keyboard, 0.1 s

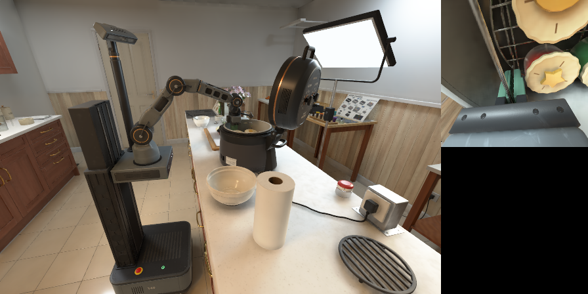R 80 360 1106, -3 99 13, 20 14 -97, 4. Base. Camera 545, 0 40 92, 100 1 0

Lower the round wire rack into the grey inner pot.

> d1 z2
